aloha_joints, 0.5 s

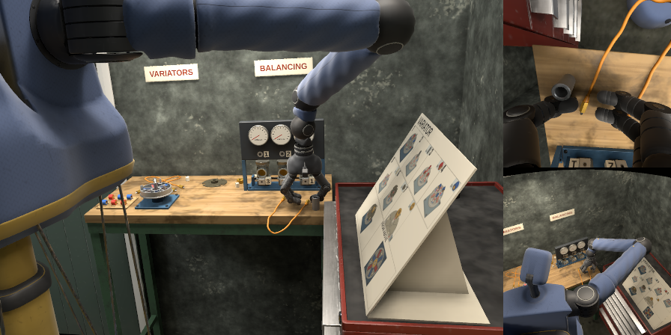R joints 88 51 -116 102 -56 -11 28, 739 -350 17, 13 5 -99, -34 94 0, 27, tips 0 -25 159, 15 24 160, -15 24 160. Torso joints 861. Base. Camera -548 -873 579, 83 47 -30, 47 -88 -7
[1.528, 0.896, -2.025, 1.783, -0.977, -0.197, 0.497, 0.18, 0.000, -0.025, 0.159, 0.015, 0.024, 0.160, -0.015, 0.024, 0.160, 0.861, 0.000, 0.000, 0.000]

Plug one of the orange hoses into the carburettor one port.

[1.504, 0.891, -2.028, 1.762, -0.955, -0.198, 0.466, 0.16, 0.000, -0.022, 0.158, 0.015, 0.022, 0.160, -0.015, 0.022, 0.160, 0.861, 0.000, 0.000, 0.000]
